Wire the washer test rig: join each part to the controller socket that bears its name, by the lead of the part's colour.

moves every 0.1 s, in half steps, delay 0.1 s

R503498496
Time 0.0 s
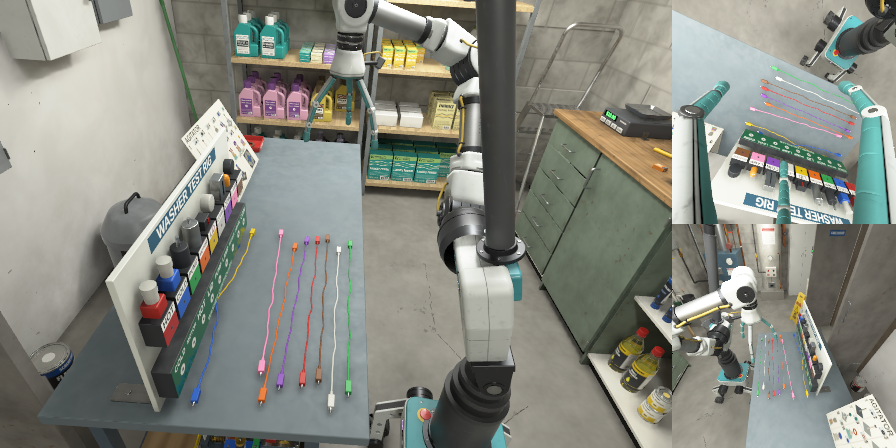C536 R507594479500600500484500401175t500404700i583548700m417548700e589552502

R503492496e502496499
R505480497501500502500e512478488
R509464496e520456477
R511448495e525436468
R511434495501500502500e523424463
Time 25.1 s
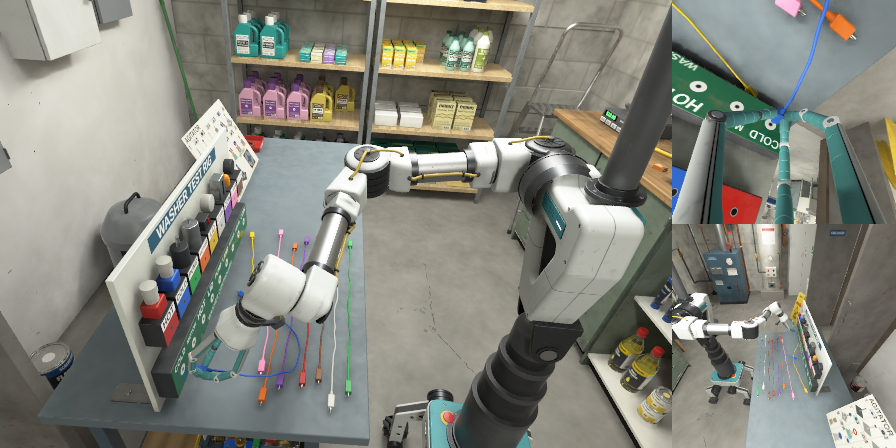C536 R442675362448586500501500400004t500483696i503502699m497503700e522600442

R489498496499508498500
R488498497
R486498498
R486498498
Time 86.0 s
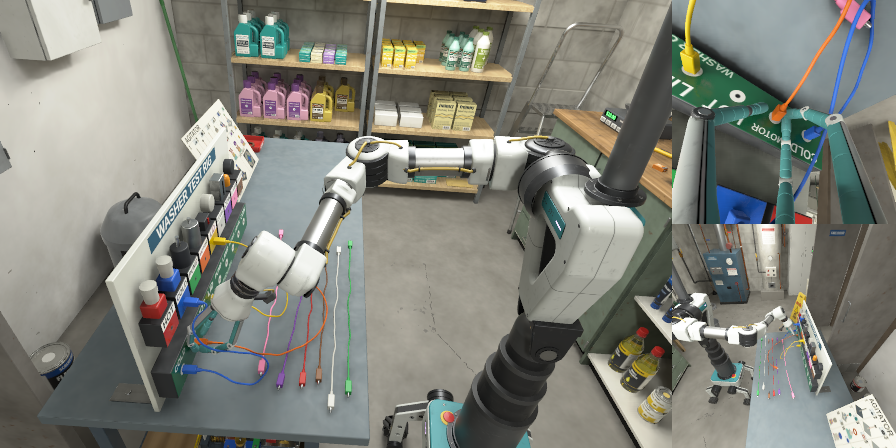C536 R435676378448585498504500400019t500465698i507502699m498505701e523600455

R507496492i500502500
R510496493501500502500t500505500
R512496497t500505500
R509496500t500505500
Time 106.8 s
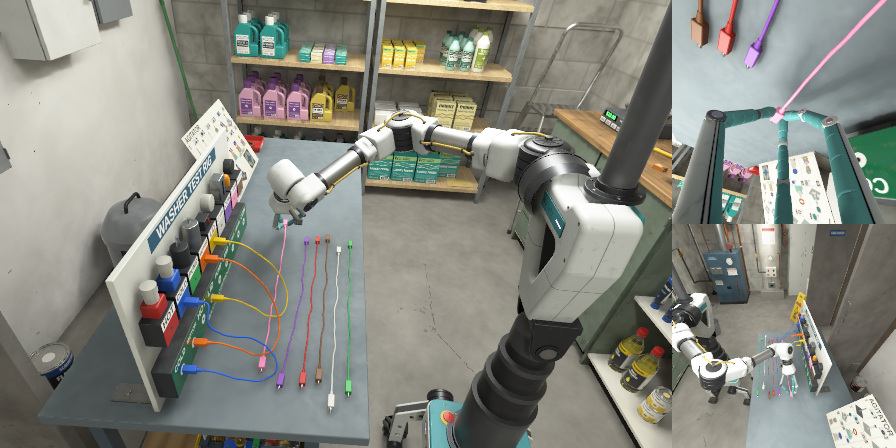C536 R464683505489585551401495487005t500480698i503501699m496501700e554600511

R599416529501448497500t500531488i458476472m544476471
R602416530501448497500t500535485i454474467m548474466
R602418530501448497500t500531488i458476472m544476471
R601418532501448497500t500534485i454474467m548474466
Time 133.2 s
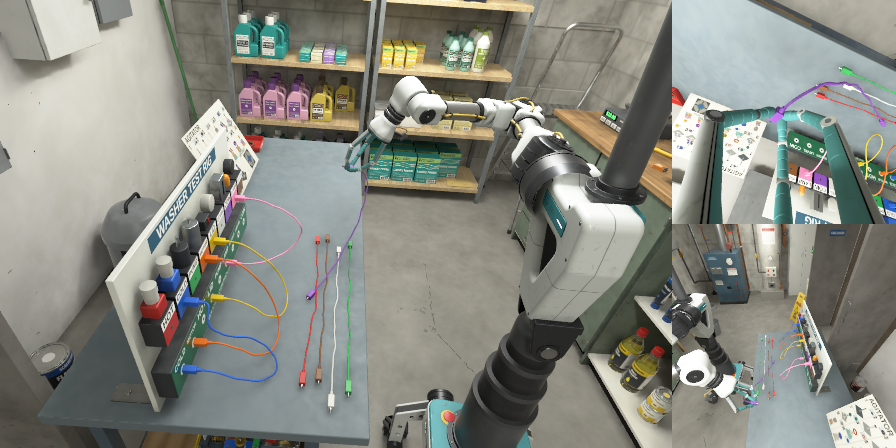C536 R518639526449586507486499401005t500479697i502500700m496499701e643594532

R528462513
R495486494502486499500
R451516474
R418536461
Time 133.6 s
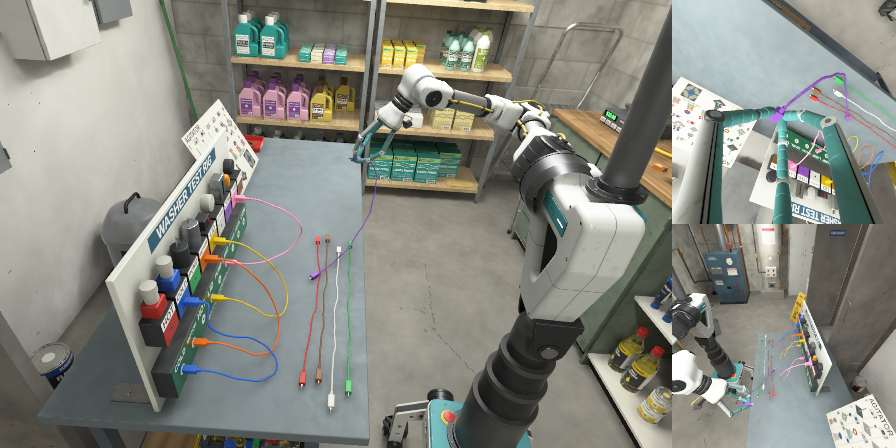C536 R521634528448586500500500400005t500479697i502500700m496499701e648596531

R395550454
R384556450
R380560450
R378560451t500528490i458477473m545477471
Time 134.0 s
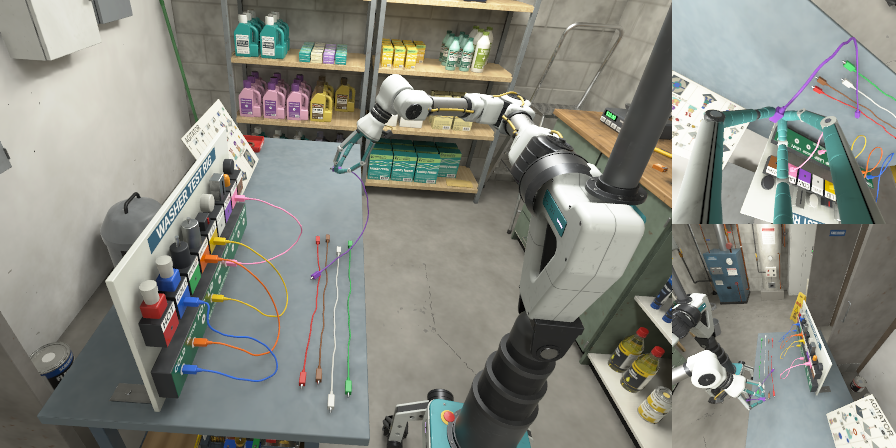C536 R508640522449586500500500400005t500479697i502500700m496499701e635591534

R376562452t500532487i454474468m549475466
R377560454t500536485i450472463m553472461e374484499
R378562455t500538483i448471460m555471458e372486491
R379560457e373488484
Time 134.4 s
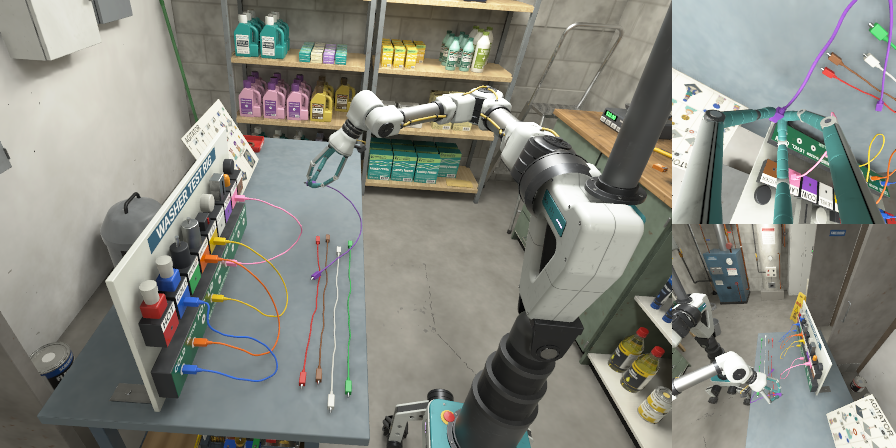C536 R485652514449586500500500400004t500480697i502500700m496500701e614588536

R379562457t500537484
R379564457
R380566455
R384566450
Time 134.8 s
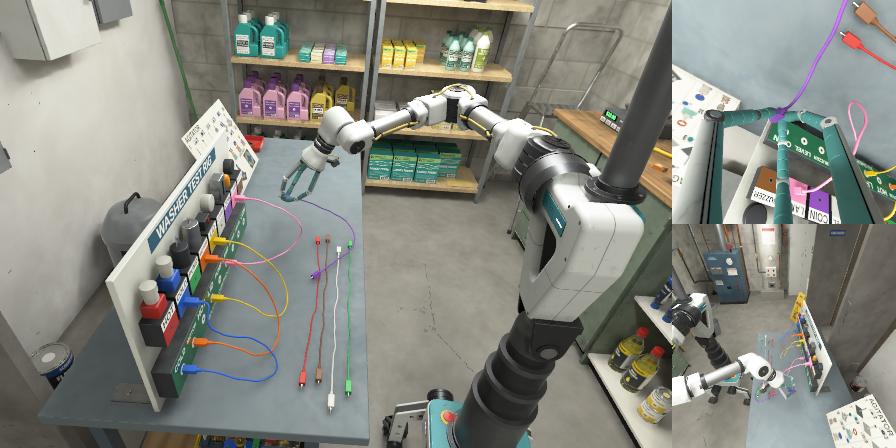C536 R465662508449586500500500400004t500481696i501501700m496500701e593586532

R402564442
R421558435e409520456
R444542438
R462528447t500530489i456474469m549474467
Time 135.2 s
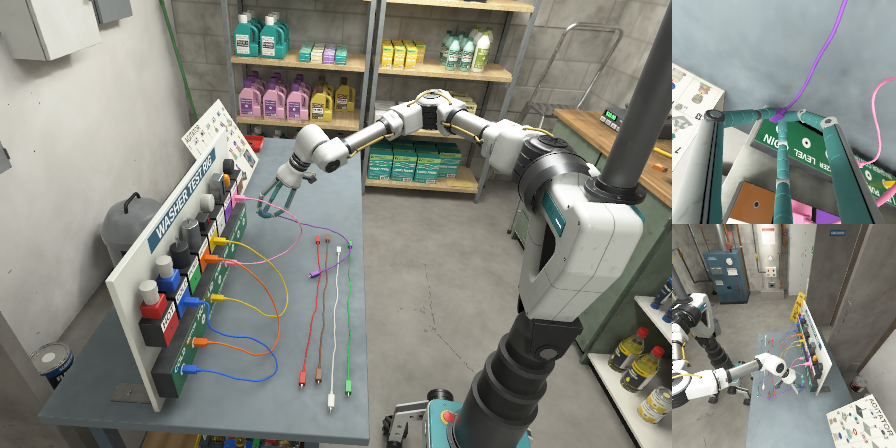C536 R449673499449586500500500400004t500481696i501501700m496500701e574590525

R481514465t500524492i461477475m543478473
hold
R498498492
R500496496
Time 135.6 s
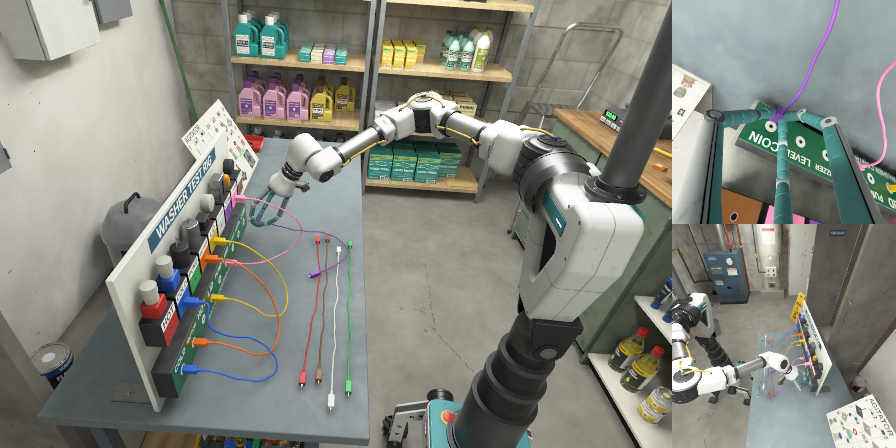C536 R446676494449586500500500400005t500480697i502501700m495500701e568591522

hold
hold
R501496497500490500500
R499494498501482497500
R497492499500474496500
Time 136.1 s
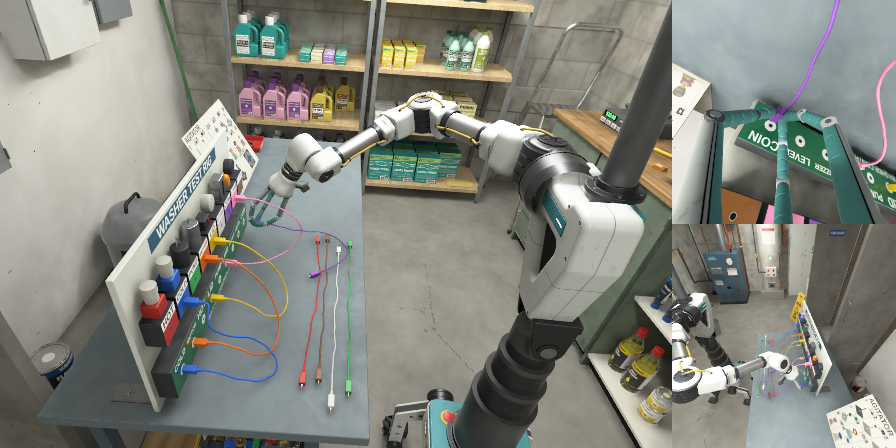C536 R445676493449586499501500400005t500480697i502501700m495500701e568591522

R495492498500472496500
R492494497
R488496497499488498500
R486496498
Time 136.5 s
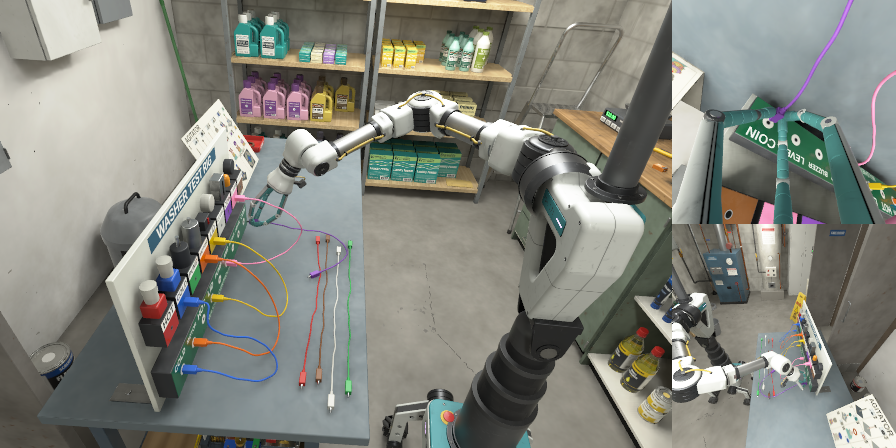C536 R445675493451587493513500401005t500480697i502501700m495500701e567590521

R486498498
R491498500
R495496498
Rt500527490i459476472m545476470
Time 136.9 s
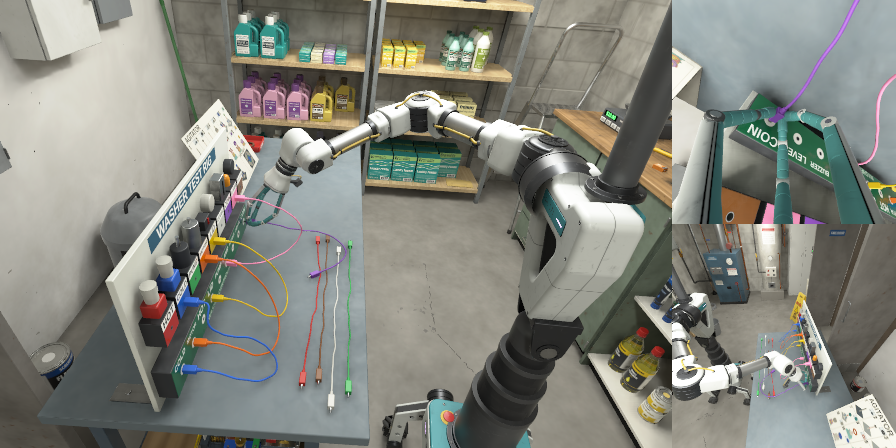C536 R443675493452587491517499401005t500480697i502501700m495500701e565590520

Rt500531488i454474467m550474465
Rt500535486i450471463m554472461
Rt500537484i448470460m555471458
R496498497
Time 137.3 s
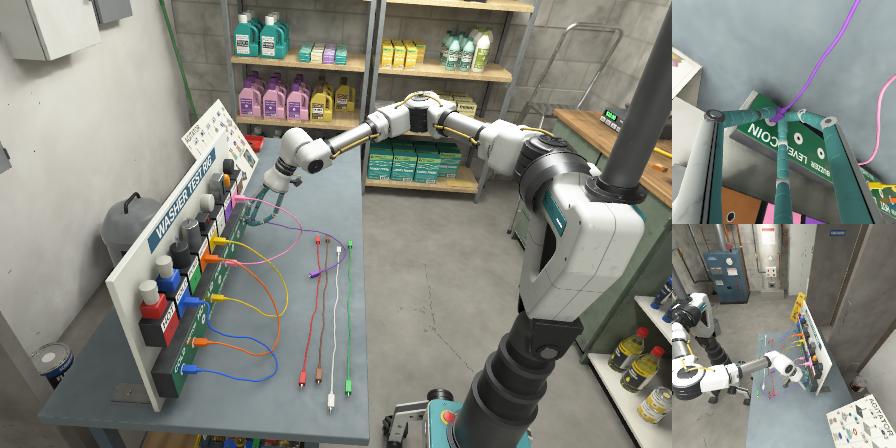C536 R442675493452587491517499401004t500481696i501501700m496500701e565590520

R479498497
R462500498t500536485
R461498496
R470496496
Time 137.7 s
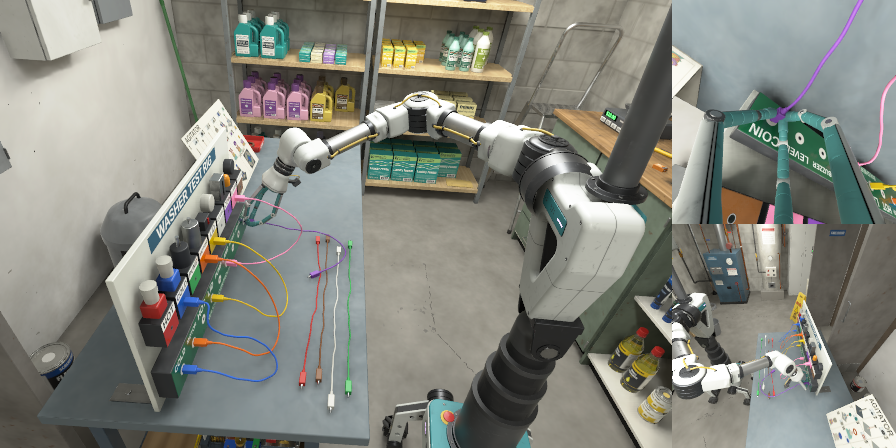C536 R441676493452587491516499401003t500482695i502502700m496501701e563590519

R489496496501500502500
R501496497e504496505
R503496496
R503496496m555469458
